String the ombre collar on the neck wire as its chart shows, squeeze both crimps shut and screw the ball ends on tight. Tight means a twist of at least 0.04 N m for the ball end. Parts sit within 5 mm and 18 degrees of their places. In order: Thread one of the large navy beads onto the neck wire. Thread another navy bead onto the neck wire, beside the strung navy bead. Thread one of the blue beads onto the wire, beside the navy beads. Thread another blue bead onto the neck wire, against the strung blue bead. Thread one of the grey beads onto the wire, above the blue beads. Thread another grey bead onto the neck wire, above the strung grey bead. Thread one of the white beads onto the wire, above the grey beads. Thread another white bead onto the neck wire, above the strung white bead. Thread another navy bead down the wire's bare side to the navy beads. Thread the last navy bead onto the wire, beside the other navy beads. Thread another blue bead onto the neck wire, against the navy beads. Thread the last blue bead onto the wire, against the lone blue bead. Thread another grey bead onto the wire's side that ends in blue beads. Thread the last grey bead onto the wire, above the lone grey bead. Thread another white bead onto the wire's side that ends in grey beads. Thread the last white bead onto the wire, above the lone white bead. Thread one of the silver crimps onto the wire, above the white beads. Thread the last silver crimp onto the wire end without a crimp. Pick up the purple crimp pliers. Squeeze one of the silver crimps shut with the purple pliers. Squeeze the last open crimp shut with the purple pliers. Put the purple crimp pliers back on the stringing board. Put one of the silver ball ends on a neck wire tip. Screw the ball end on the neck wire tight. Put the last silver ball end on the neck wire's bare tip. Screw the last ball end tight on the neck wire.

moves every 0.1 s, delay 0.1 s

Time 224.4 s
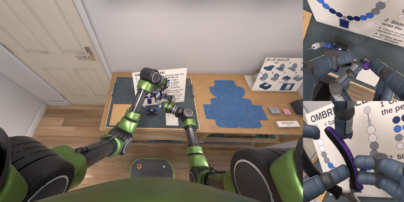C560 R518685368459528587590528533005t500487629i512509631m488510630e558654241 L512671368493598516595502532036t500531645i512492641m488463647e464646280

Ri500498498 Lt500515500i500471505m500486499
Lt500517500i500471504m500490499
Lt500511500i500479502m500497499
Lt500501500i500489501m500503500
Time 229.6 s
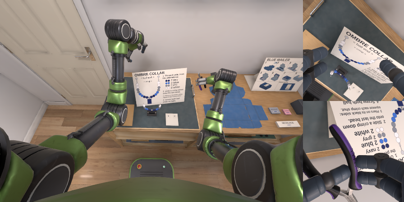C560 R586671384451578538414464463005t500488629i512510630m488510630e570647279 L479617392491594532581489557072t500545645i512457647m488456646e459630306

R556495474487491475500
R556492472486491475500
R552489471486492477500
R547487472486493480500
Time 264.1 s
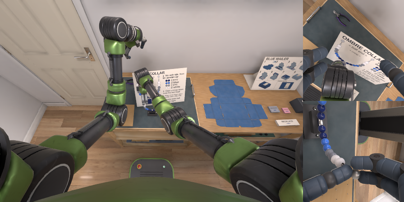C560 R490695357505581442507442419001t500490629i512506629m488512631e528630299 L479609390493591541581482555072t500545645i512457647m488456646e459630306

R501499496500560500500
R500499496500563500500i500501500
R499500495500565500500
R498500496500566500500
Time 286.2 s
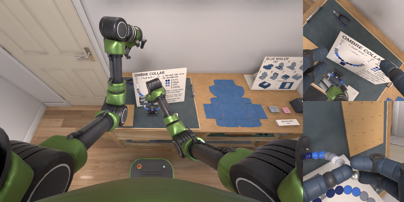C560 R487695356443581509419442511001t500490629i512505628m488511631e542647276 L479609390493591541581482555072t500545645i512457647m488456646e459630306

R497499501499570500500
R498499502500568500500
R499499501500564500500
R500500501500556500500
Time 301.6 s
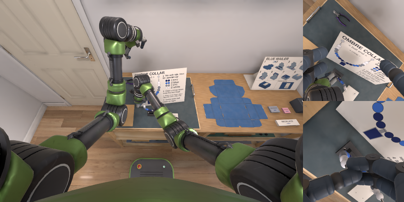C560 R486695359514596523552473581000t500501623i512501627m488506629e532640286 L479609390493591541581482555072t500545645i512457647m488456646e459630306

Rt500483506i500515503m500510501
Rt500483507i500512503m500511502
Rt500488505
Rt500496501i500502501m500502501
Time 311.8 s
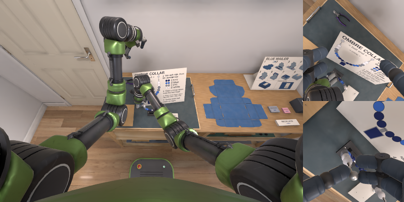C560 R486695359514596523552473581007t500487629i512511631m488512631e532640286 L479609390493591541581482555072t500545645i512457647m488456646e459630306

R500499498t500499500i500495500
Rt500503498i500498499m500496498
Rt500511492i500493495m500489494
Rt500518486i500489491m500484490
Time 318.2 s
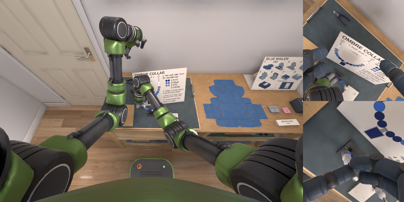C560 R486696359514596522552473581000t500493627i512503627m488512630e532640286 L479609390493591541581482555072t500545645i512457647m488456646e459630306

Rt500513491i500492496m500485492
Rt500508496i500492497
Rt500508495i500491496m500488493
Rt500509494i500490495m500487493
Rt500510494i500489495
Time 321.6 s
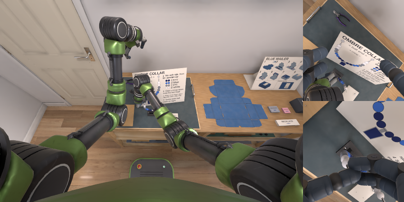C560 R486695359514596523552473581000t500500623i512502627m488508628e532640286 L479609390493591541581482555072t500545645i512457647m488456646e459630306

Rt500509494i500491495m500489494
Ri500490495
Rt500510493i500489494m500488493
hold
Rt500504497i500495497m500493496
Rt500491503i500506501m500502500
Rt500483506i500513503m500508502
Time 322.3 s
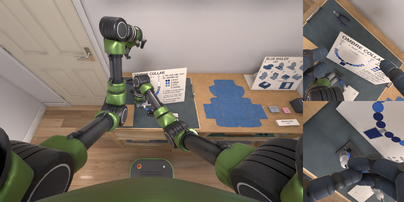C560 R486695359514596522552473581000t500501623i512502627m488507628e532640286 L479609390493591541581482555072t500545645i512457647m488456646e459630306

Rt500483506i500513503m500509502
Rt500484506
Rm500504501
Rt500498501
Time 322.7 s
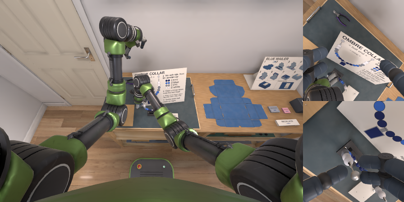C560 R486695359514596522552473581015t500483629i512515630m488515630e532640286 L479609390493591541581482555072t500545645i512457647m488456646e459630306

Rt500501500m500501500
Rm500499500
Rm500499500
hold
hold
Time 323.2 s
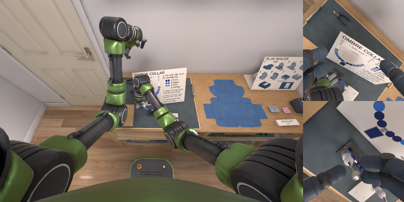C560 R486695359514596522552473581016t500483630i512516630m488516631e532640286 L479609390493591541581482555072t500545645i512457647m488456646e459630306

hold
Rt500505500i500496501m500496500
Rm500495500
Rt500505500i500495500m500495500
Rt500505500i500494500m500498500
Rt500505500i500494500m500501500
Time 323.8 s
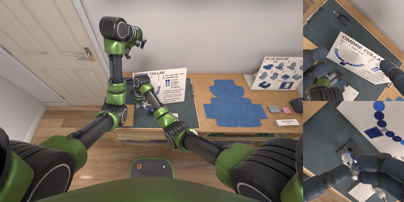C560 R486695359514596522552473581008t500487630i512512631m488512631e532640286 L479609390493591541581482555072t500545645i512457647m488456646e459630306

Rt500500499i500495500
Rt500504497i500498498m500496498
Rt500511492i500493495m500489494
Rt500517487i500489492m500484491
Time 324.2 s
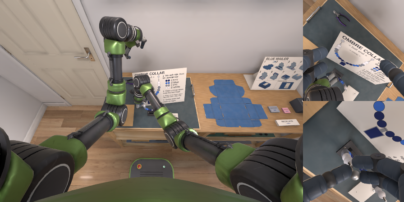C560 R486695359514596522552473581003t500490629i512507631m488513631e532640286 L479609390493591541581482555072t500545645i512457647m488456646e459630306

Rt500517487i500488492m500483490
Rt500515488m500483490
R500500497500499500500t500510494i500491495m500486492
Ri500490496m500487493
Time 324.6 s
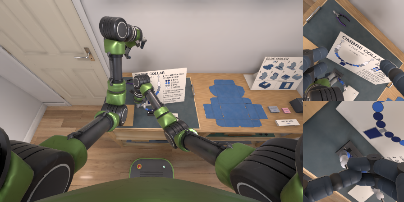C560 R486695359514596522552473581000t500500622i512502626m488507628e532640286 L479609390493591541581482555072t500545645i512457647m488456646e459630306

R500500496
Rt500510493i500489494m500487492
Ri500489494m500486492
hold
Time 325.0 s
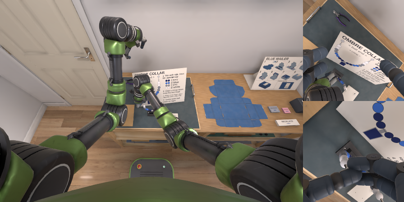C560 R486695359514596523551473582000t500501623i512501627m488506629e532640286 L479609390493591541581482555072t500545645i512457647m488456646e459630306

Rt500504497i500495497m500492495
Rt500492503i500506501m500502499
Rt500483506i500514503m500509501
Rt500483506i500513503m500510502
Rt500483506
Rt500490503m500504501
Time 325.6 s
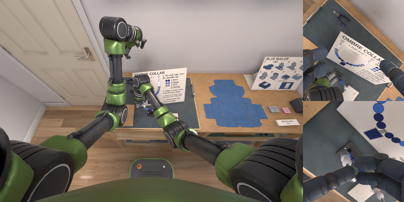C560 R486695359514596522551473582006t500489628i512512630m488513630e532640286 L479609390493591541581482555072t500545645i512457647m488456646e459630306

Rt500497501
Rt500501500
hold
hold
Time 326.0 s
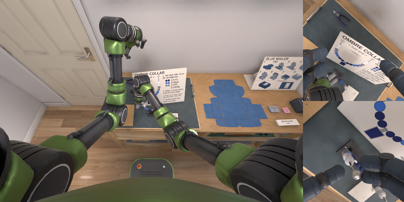C560 R486695359514596523551473582017t500481630i512515630m488516631e532640286 L479609390493591541581482555072t500545645i512457647m488456646e459630306

Rm500499499
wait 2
R501499499
R502499499500501500500t500505499i500496500m500496500
Ri500495500
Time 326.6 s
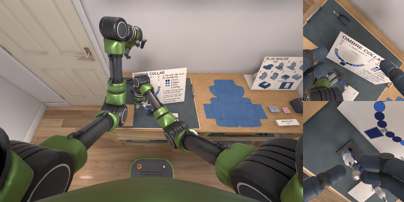C560 R486695359514596523551473582016t500483630i512515630m488516630e532640286 L479609390493591541581482555072t500545645i512457647m488456646e459630306

Rt500505500i500495500m500496501
Rt500505500i500495500m500495500
Rt500505500i500495500m500498500
Rt500499500i500495500m500501500
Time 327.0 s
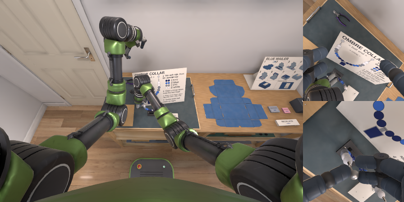C560 R487695359514596522552473581005t500489630i512509631m488512631e532640286 L479609390493591541581482555072t500545645i512457647m488456646e459630306

Rt500501499i500500499m500498499
Rt500507495i500497497m500493496
Rt500514491i500492495m500488494
Rt500517487i500489493m500485491
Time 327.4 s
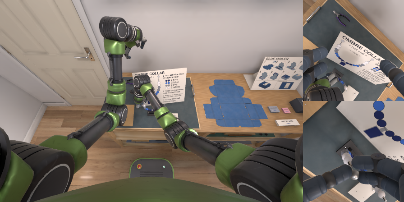C560 R487695359514596522552473581001t500491628i512506629m488512631e532640286 L479609390493591541581482555072t500545645i512457647m488456646e459630306

Rt500513491i500492495
Rt500511493i500494496m500483490
Rt500510494i500495497
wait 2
Rt500505497i500497499m500491496
Rt500500499i500499500m500499500
Rt500499500i500501500m500501500
Rt500498500i500503499m500502499
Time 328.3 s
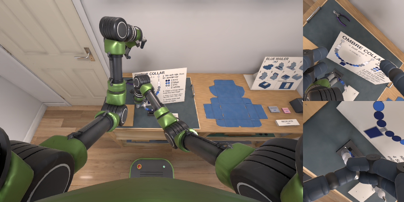C560 R487695359515596522552473581000t500493626i512501627m488513632e532640286 L479609390493591541581482555072t500545645i512457647m488456646e459630306

Rt500497500i500504499m500503499
Rt500493501i500510501m500505499
Rt500491503i500510503m500505500
Rt500492503i500509504m500502500
Rt500496502m500498500
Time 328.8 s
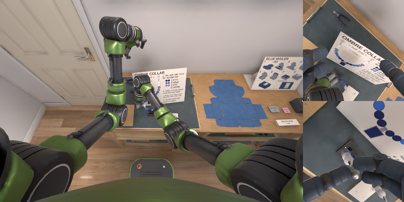C560 R487695359515596522552473581010t500487627i512510627m488518630e532640286 L479609390493591541581482555072t500545645i512457647m488456646e459630306

Rt500499501i500503502
Ri500502501
R501500498
hold
R501500499
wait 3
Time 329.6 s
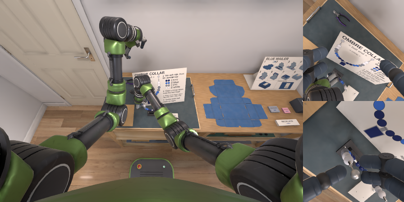C560 R487696359514596522552473581015t500483629i512515630m488516630e532640286 L479609390493591541581482555072t500545645i512457647m488456646e459630306

Rt500504500i500496500m500496500
Ri500495500m500495500
Rt500504500i500495500m500495500
Rt500504500i500495500m500495500
Rt500504500i500495500m500499500
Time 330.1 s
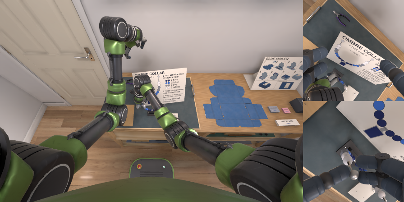C560 R487696359514596522552473581007t500487629i512511631m488512631e532640286 L479609390493591541581482555072t500545645i512457647m488456646e459630306

Rt500499500i500495500m500501500
Rt500501500i500500499m500498499
Rt500507496i500497497m500493496
Rt500513491i500492495m500488494
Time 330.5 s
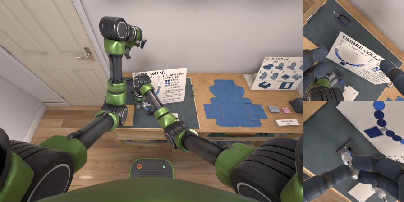C560 R487696359514596522552473581004t500488629i512507630m488512631e532640286 L479609390493591541581482555072t500545645i512457647m488456646e459630306

Rt500516487i500489493m500485491
Rt500513490i500492495
Rt500511494i500494497m500483490
Rt500509496i500495498
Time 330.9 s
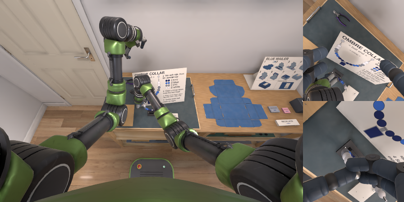C560 R487696359514596522552473581000t500494624i512500626m488512631e532640286 L479609390493591541581482555072t500545645i512457647m488456646e459630306

hold
R501501499t500510495m500482489
hold
R501501499500501500500
R501501499500508500500
R502501499500516500500
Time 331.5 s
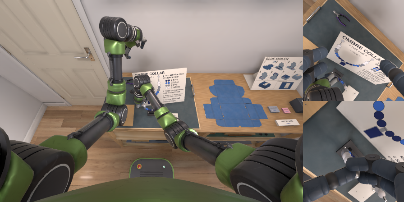C560 R487695359515596523552473581000t500494626i512500626m488511631e532640286 L479609390493591541581482555072t500545645i512457647m488456646e459630306

R502501500500526500500
R502501500500532500500t500510495i500494497m500481488
R502501500500531500500
R502502500500526500500
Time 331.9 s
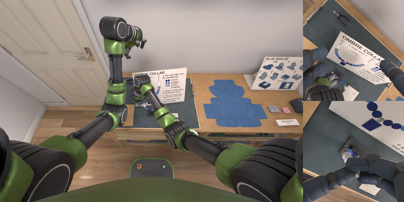C560 R487695359520596518572473564000t500494626i512500626m488511631e533640286 L479609390493591541581482555072t500545645i512457647m488456646e459630306

R502502499500517500500
hold
hold
hold
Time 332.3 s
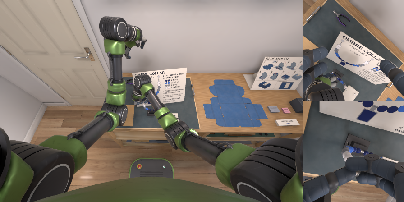C560 R487695359524596512585473545000t500494626i512499627m488510631e533641286 L479609390493591541581482555072t500545645i512457647m488456646e459630306

Rt500508496i500496497m500486491
Rt500503499i500498499m500495497
Rt500499500i500501500m500501500
Rt500498500i500502500m500502500
Rt500497500i500503500m500502500
Rt500496500i500504500m500503500
Rt500491502i500512502m500506500
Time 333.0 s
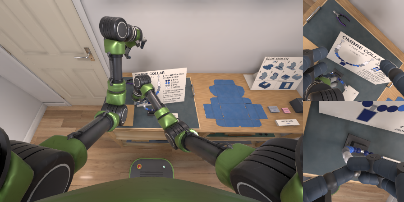C560 R487695359524596512585473545000t500491626i512502627m488513631e533641286 L479609390493591541581482555072t500545645i512457647m488456646e459630306

Rt500490503i500512503m500506500
Rt500495502m500502499
Rt500499501i500505501m500499499
Ri500503501m500498500
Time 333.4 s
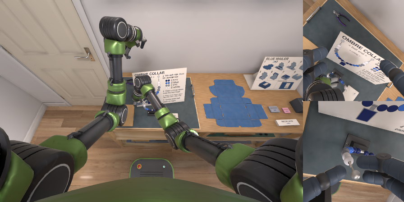C560 R487696359524596512585473545017t500482629i512513630m488518631e533641285 L479609390493591541581482555072t500545645i512457647m488456646e459630306

R500499499
hold
Rm500499500
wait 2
Rt500504500i500495500m500495500
hold
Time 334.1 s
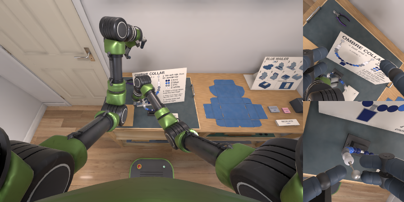C560 R487696359524596512585473545016t500483629i512516631m488516631e533641285 L479609390493591541581482555072t500545645i512457647m488456646e459630306

Rt500504500i500495500m500495500
Rt500504500i500495500m500500499
Rt500504501i500495500m500501500
Rt500500501i500495500
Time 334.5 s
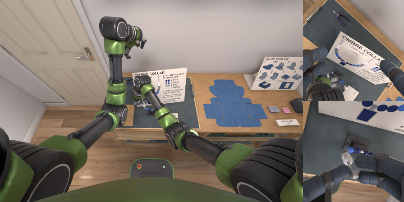C560 R487696359524596512585473545006t500488629i512509631m488513631e533641285 L479609390493591541581482555072t500545645i512457647m488456646e459630306

Rt500500499i500500499m500499500
Rt500506495i500497497m500493497
Rt500513490i500492494m500489494
Rt500516488i500489493m500486492
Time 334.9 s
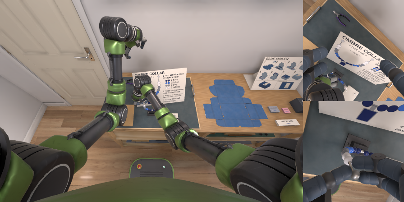C560 R487696359524596512585473545001t500490628i512506629m488512631e533641285 L479609390493591541581482555072t500545645i512457647m488456646e459630306

Rt500513491i500492495
Rt500511493i500494497m500484491
Rt500508497i500496499m500485492
Rt500504500i500498501m500488494
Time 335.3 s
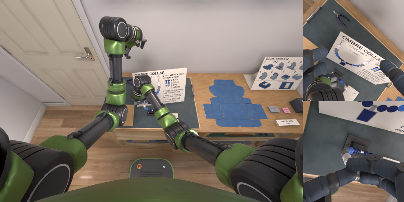C560 R487696359524596512585473545000t500495625i512501626m488512630e533641285 L479609390493591541581482555072t500545645i512457647m488456646e459630306

Rt500501501i500500501m500491495
Rt500503499i500499499m500489494
R502501499500504500500t500506496i500496497m500488492
R502501499501512500500t500508495i500495497m500486491
R502501499501521500500t500509495i500494497m500485491
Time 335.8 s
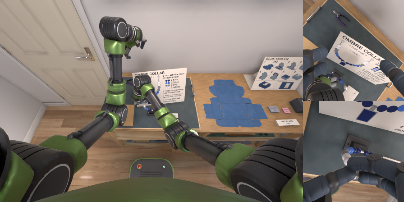C560 R487695359524596512586473544000t500494626i512501627m488512631e533641286 L479609390493591541581482555072t500545645i512457647m488456646e459630306

R502501499501530500500i500494496m500485490
R502501499500532501500t500512492i500493496m500486492
R502501498500530501500m500487493
R501501497500522500500
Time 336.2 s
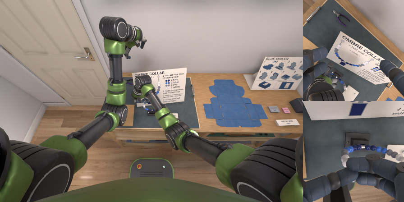C560 R488695360527596504595473515000t500498624i512501627m488508629e533641285 L479609390493591541581482555072t500545645i512457647m488456646e459630306

R499500497t500508495i500492496m500489494
Rt500508495
Ri500491496m500489495
Rt500508495
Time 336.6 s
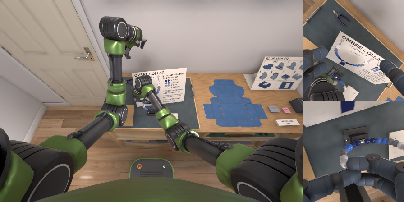C560 R488695359527596499596473496000t500500624i512501627m488506628e533642284 L478609390493591541581482555072t500545645i512457647m488456646e459630306

hold
Rt500506495i500493496m500490494
Rt500497500i500502500m500498498
Rt500487504i500512502m500507501
Rt500483506i500515503m500510502
Rt500484506m500510502
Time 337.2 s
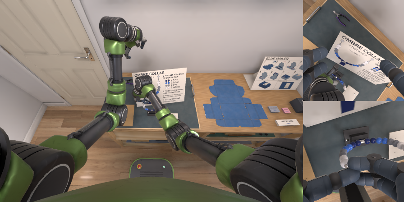C560 R488695359527596499596473496000t500498624i512503628m488507629e533642284 L478609390493591541581482555072t500545645i512457647m488456646e459630306

Rt500488504m500506501
Rt500496501m500502500
Rt500500499
Rt500502500
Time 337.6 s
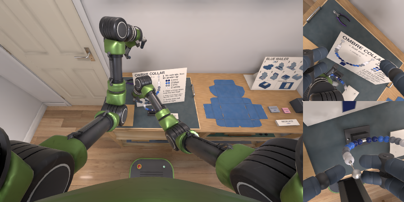C560 R488696359527596499596473496018t500481630i512516631m488517631e534642284 L479609390493591541581482555072t500545645i512457647m488456646e459630306

hold
Rt500501500
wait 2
Rt500505500i500495500m500495500
hold
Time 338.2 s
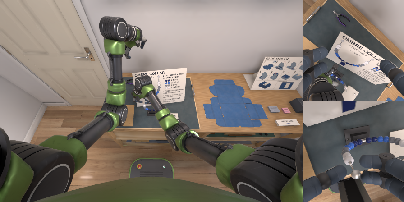C560 R488696359527596499596473496016t500483629i512516631m488516631e534642284 L479609390493591541581482555072t500545645i512457647m488456646e459630306

Rt500505500i500495500m500495500
Rt500505500i500495500m500495500
Rt500505500i500495500m500500499
Rt500499500i500495500
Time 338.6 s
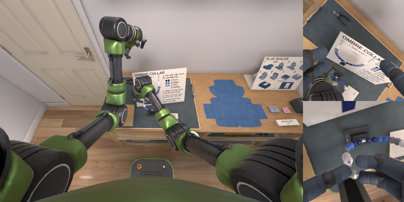C560 R488696359527596499596473496005t500489630i512510631m488512631e534642284 L479609390493591541581482555072t500545645i512457647m488456646e459630306

Rt500503498i500498499m500496498
Rt500509493i500495496m500490495
Rt500516488i500491493m500486493
Rt500516488i500490493m500485492
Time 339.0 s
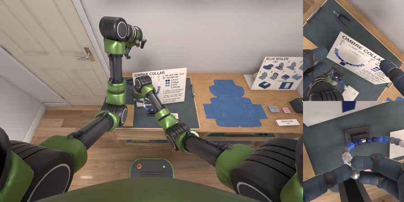C560 R488696359527596499596473496001t500491629i512505629m488512631e534642284 L479609390493591541581482555072t500545645i512457647m488456646e459630306

Rt500512492i500494497
Rt500507497i500498500m500487494
Rt500503499i500502501m500490495
Rt500503499
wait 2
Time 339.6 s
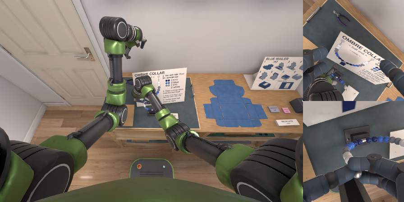C560 R488696359527596499596473496000t500493628i512503627m488513631e534642284 L479609390493591541581482555072t500545645i512457647m488456646e459630306

R501499500500508501500
R502499500500517501500
R503500500500527500500
R503500500500532500500
